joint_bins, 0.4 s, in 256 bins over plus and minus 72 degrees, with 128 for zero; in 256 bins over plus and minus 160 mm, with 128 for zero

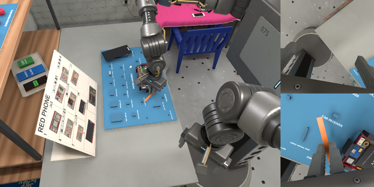R joints 91 29 -114 118 -68 -10 -37, 428 -201 68, 0 0 -100, 57 -82 0, 9. L joints 123 27 -117 133 -62 14 -132, 402 189 245, 0 0 -100, 59 -81 0, 110. Torso joints 761. Base. Camera 623 349 836, -14 -58 -80, -97 23 0

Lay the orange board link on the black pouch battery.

130 148 123 128 131 128 55 17 128 128 128 128 128 128 128 255 128 128 128 128
